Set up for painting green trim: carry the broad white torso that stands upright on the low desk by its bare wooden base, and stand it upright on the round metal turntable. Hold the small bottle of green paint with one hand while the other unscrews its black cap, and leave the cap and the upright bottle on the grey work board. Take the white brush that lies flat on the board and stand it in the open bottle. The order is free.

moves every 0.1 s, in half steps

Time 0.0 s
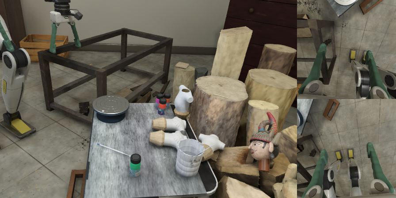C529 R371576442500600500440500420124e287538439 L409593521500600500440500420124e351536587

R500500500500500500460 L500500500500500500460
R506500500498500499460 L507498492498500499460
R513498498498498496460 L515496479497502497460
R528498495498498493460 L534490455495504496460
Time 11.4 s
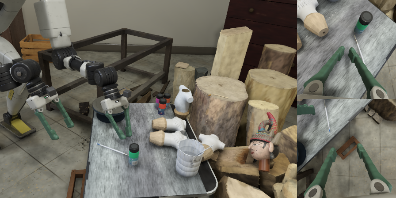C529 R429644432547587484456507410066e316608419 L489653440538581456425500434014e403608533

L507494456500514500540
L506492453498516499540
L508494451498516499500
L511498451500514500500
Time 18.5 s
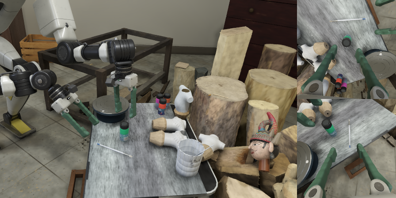C529 R456646443571568483473504404066e329604420 L486631452506600495425508566060e420591508

R584516538489484472500e545484521 L498508487512594505500
R573514534490486475500e544482519 L498512487509586505500
R557512526491488479500 L498512487506574505500
R535506517495492488500 L498508490503550503500
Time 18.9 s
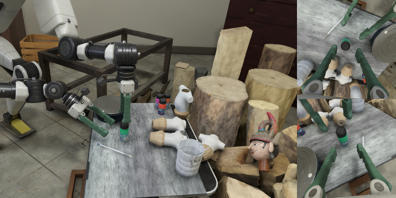C529 R472649449583554486483500402066e338601425 L486634449500600500479500598060e424585503

R515502507 L500504494500522500500
L501500498
R500500500
hold
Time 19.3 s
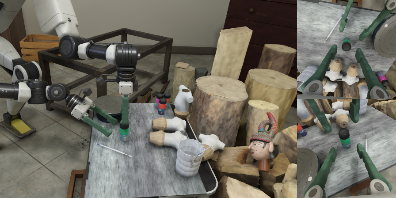C529 R474649450584552486484500401066e339600425 L486634448500600500489500599060e425584503

R506504500
R513508498
R527516497
R541524493
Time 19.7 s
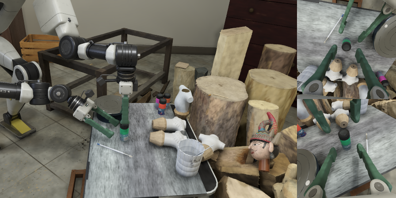C529 R477651450585552486484500401066e342599427 L486634448500600500489500599060e425584503

R549526492 L500504500500500500491
R549522492500500500500 L500510500
R539516494 L500522500
R528510495 L502534501
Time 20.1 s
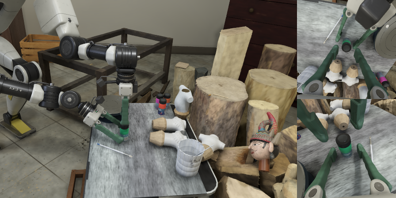C529 R487656448585551486484500401066e352593434 L486636448500600500489500599051e425584504

R518504497500500500460 L502538501
R508500499500500500460 L500534500
R501500498500500500460 L498524499
L500514500
